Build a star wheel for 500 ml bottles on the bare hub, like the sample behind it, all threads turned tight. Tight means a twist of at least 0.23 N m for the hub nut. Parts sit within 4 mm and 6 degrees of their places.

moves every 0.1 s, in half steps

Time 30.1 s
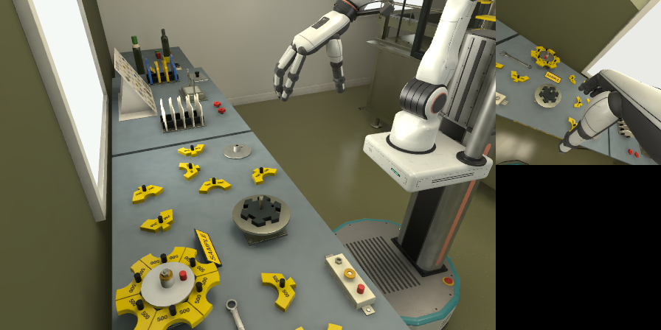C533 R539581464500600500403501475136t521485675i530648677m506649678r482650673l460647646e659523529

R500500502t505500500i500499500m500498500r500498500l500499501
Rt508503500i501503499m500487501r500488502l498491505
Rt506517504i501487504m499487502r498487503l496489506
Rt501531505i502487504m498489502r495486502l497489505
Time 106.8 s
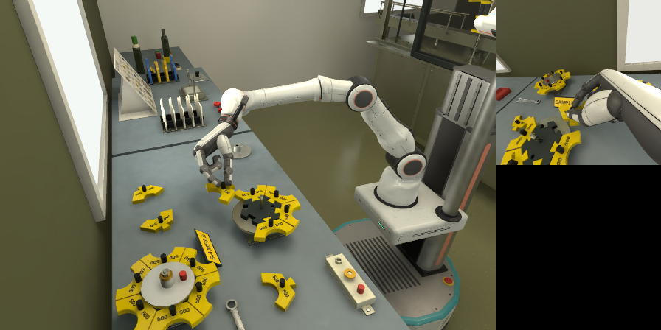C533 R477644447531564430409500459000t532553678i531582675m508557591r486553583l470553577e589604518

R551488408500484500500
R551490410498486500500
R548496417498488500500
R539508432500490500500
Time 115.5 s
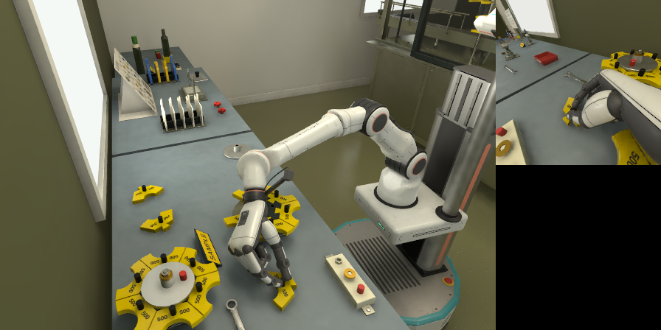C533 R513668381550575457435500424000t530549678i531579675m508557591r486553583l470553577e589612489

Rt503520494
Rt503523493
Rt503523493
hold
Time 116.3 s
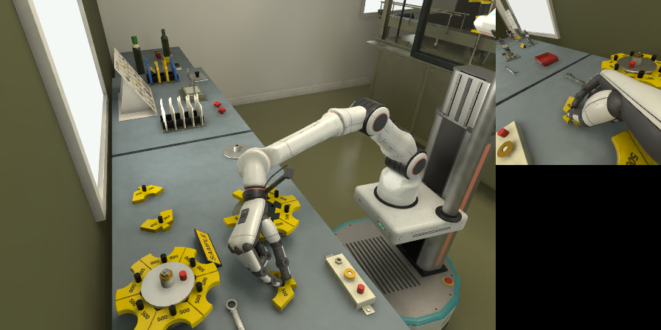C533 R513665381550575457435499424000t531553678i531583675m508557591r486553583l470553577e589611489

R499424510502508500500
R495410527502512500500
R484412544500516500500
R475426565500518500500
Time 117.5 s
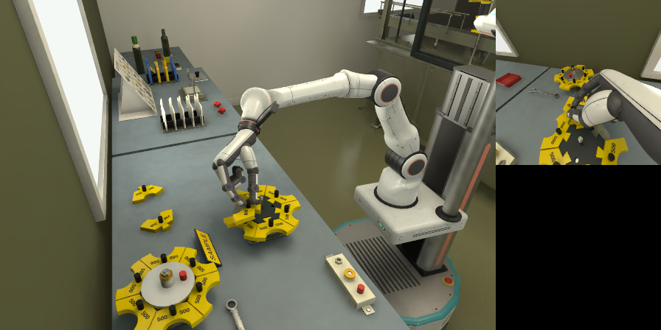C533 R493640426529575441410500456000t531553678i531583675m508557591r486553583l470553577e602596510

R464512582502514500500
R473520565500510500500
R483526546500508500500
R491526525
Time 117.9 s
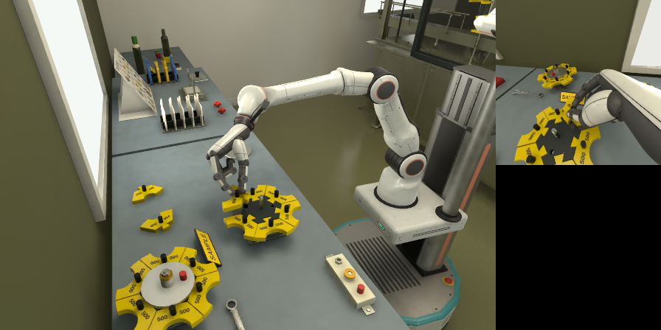C533 R486645440524575439407501464000t531553678i531583675m508557591r486553583l470553577e602595514

R499518508
R502508502
hold
hold
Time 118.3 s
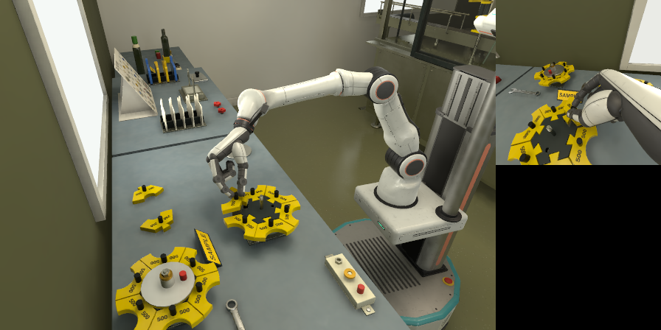C533 R485647441524575439407501464000t531553678i531583675m508557591r486553583l470553577e602595514

hold
R502500500
R502502500500498502500
R502506500500498504500
R502508500
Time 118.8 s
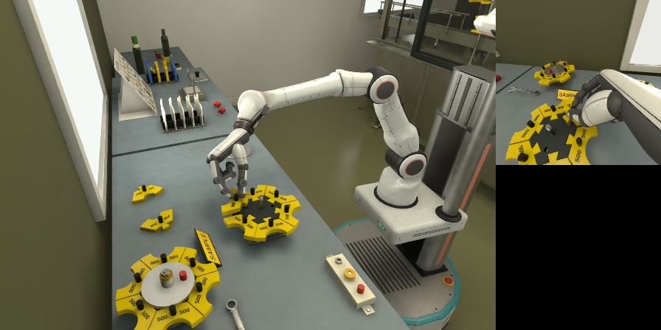C533 R485649441523576439407499464000t531553678i531583675m508557591r486553583l470553577e602595514

R502508500500500502500
R502508500
R502506500
R502508502
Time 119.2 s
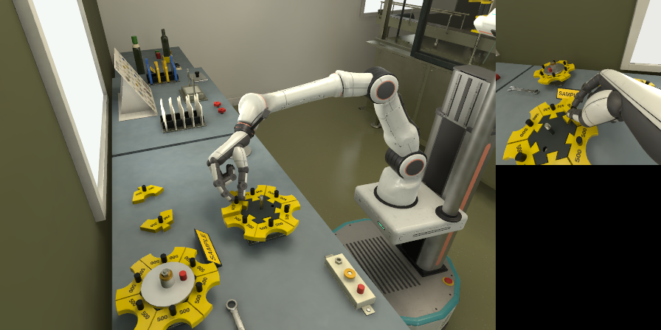C533 R485651440523576439407499464000t531553678i531583675m508557591r486553583l470553577e602595514

R500508502
R500508502
R502508502
R502508502
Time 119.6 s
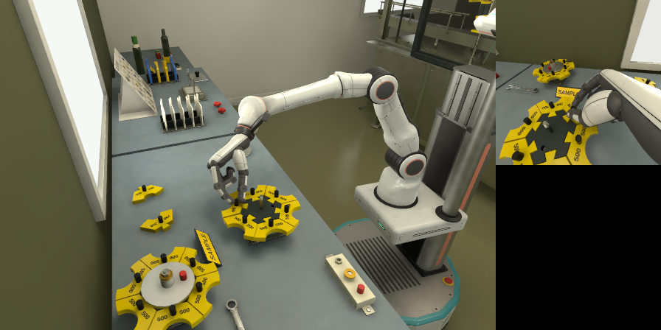C533 R485653440523576439407499463000t531553678i531583675m508557591r486553583l470553577e601595514

R502506502
R502506502
R502504502
R500504502
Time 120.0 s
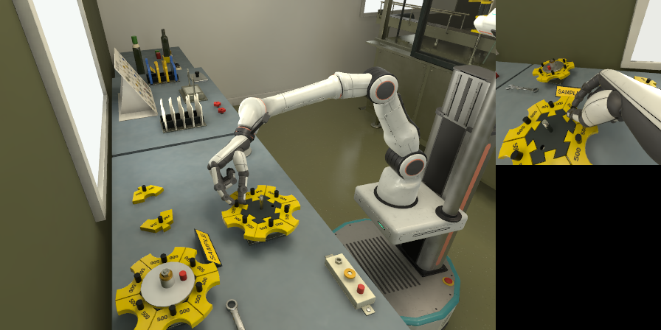C533 R485654440523576439407499464000t532553678i531583675m508557591r486553583l470553577e601595514

R502498502
hold
hold
hold
hold
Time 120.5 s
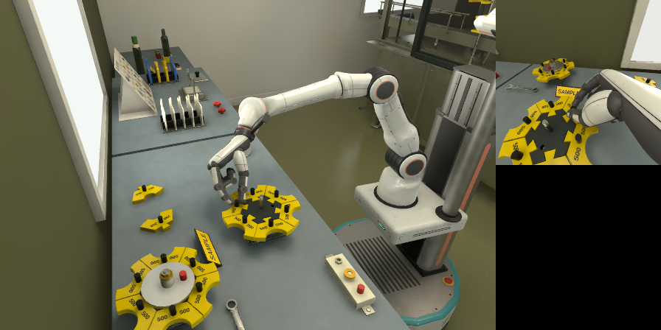C533 R486654441523576439407499464000t532553678i531583675m508557591r486553583l470553577e602595514

hold
Rt504490499i499506500
Rt508493498
Rt511495497i498506500
Rt503489499i499506499
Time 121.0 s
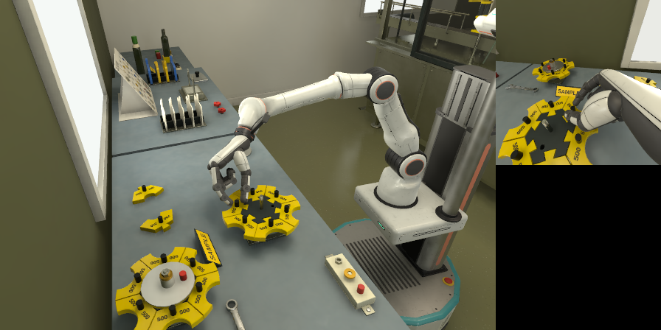C533 R485654441523576439407499464004t539547676i530588675m508557591r486553583l470553577e602595514

Rt494493501i500506501
Rt491495502i501502502
Rt493501501i501497501
Rt496502501i500497501
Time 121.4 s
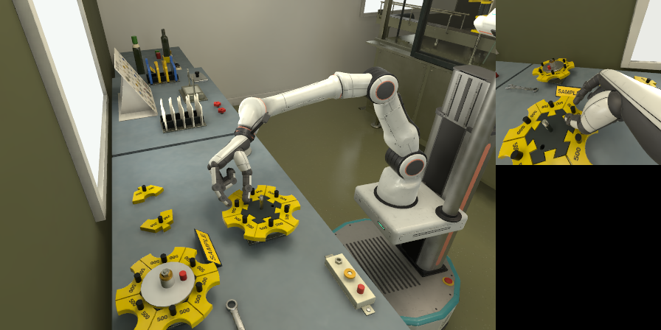C533 R486654441523576439407499464012t533541677i530592677m508557591r486553583l470553577e602595514

Ri500500501
hold
Ri500501501
hold
R500496502
R501486506
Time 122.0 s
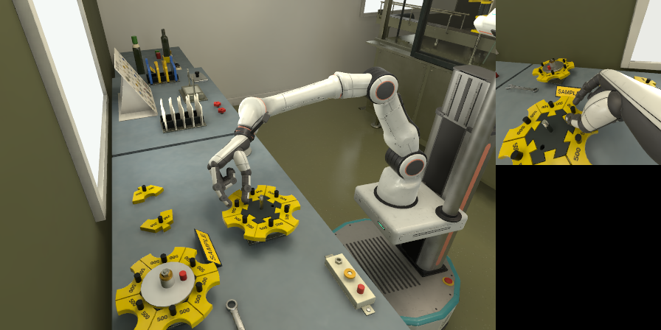C533 R485654441523576439407499464011t531542677i530592678m508557591r486553583l470553577e602595514

R499476514500498500500
R494472543504496502500
R490478573510492503500
R488486594513488505500
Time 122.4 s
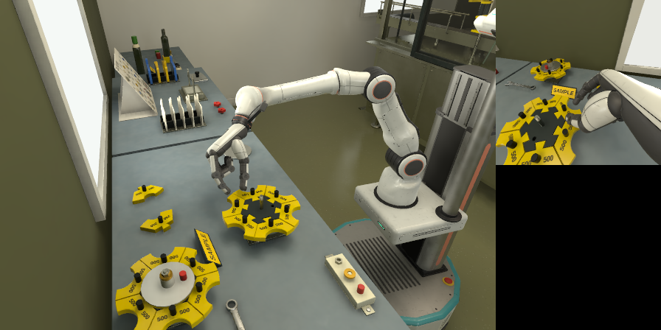C533 R484649452524580444408499460011t531542677i530592678m508557591r486553583l470553577e601596516

R487494604515486507500
R487500608517484508500
R487500606519482508500
R487502606519480508500
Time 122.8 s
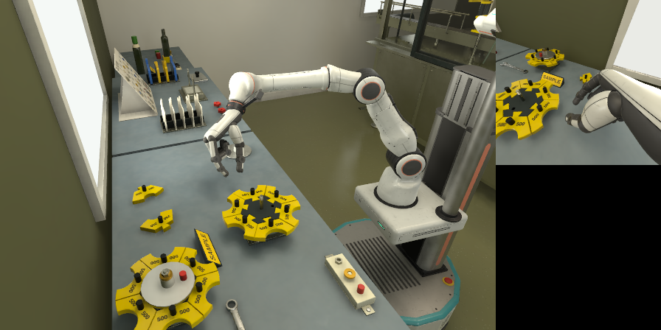C533 R480649476524587458414499449011t531542677i530592678m508557591r486553583l470553577e595599522

R487504604519480510500
R489504606521480512500
R489502606521480512500
R489502606520480514500
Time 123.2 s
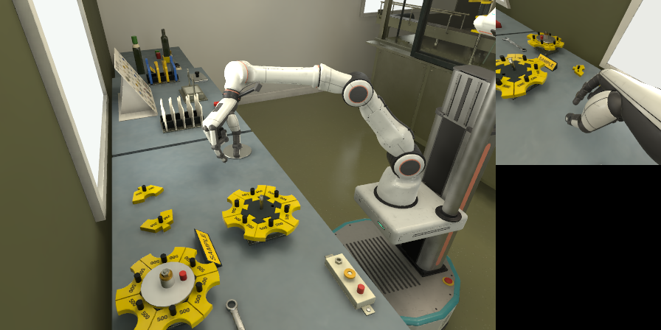C533 R477650500520594474422499437011t531542677i530592678m508557591r486553583l470553577e589604528

R489504604520480514500
R489504604518482514500
R489506604518482514500
R491506604516482514500
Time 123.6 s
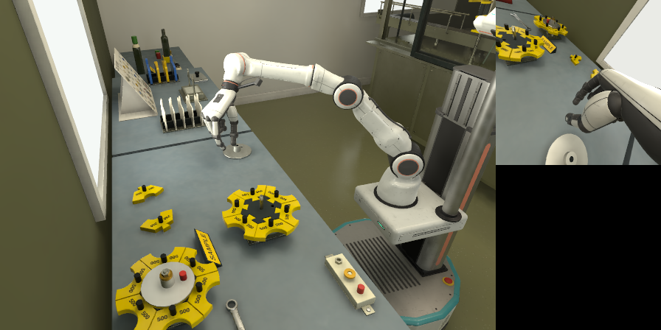C533 R474651521512598487431499428011t531542677i530592678m508557591r486553583l470553577e584609535

R491504606515484512500
R490506602513486511500
R492510595511486511500
R493512583509490509500
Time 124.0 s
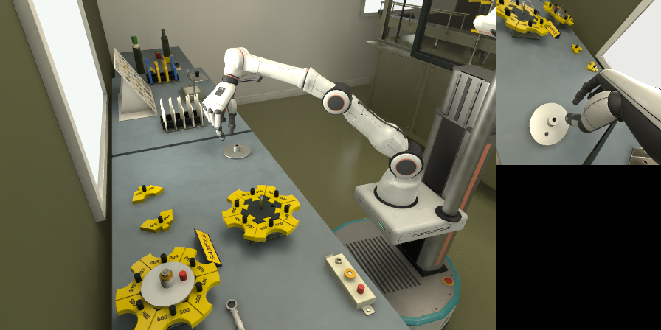C533 R470653544503600497440500420011t531542677i530592678m508557591r486553583l470553577e579618544

R495514565507494507500
R498516536
R502514516502498500500
R502508504
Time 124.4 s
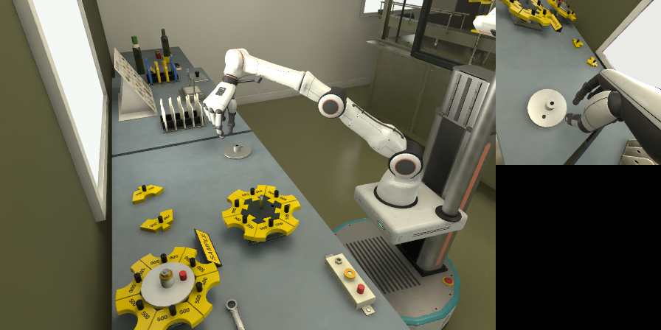C533 R469657554500600500443500418011t531542677i530592678m508557591r486553583l470553577e576624549

hold
hold
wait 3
R502498496
hold
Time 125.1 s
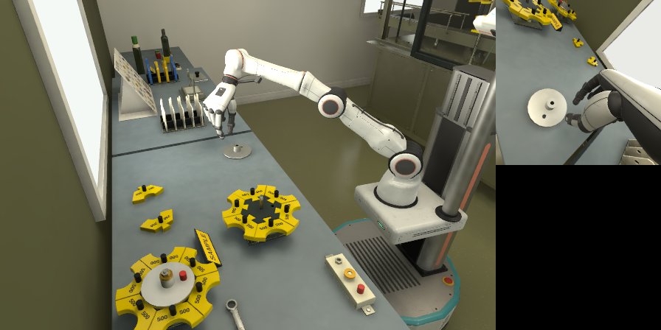C533 R469657554500600500443500418011t531542677i530592678m508557591r486553583l470553577e576624549

hold
hold
Rt491494499i500505500m500499546r500498545l503497536
Rt491489499i500510500m498539584r495547589l496529572
Rm498547577l491548570
